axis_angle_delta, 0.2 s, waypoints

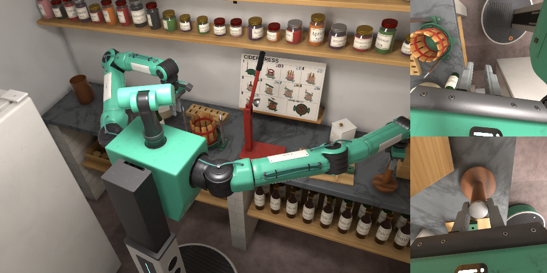R 629 -765 144, 0 -1 -100, -97 -23 0, 31. L 319 100 400, -1 -2 -100, -99 14 0, 21. Base. Camera -611 -712 1341, 60 44 -67, 50 -86 -11

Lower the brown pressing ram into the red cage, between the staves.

right position: -0.4 1.4 2.8; rotation: 0.13 0.13 0.98 0.5; gripper: 0.0
left position: 0.0 0.0 0.0
base: 0.0 0.0 0.0
